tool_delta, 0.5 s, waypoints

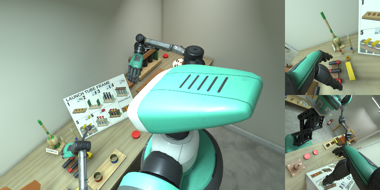R -77 726 904, -16 99 -6, -20 -9 -98, 95, tips 15 -8 124, 21 102 125, 4 102 125, -13 103 121, -28 102 104. L -418 925 517, 0 99 17, 97 4 -23, 95, tips 15 8 124, 21 -101 126, 4 -102 126, -13 -103 122, -28 -102 103. Base. Camera 1057, -5 70 71, 100 6 0

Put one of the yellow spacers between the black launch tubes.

R500500500500500500500t500500500i500500500m500500500r500500500l500500500 L542504566493482528501t500500500i500499500m500500500r500500500l500500500 B500500500
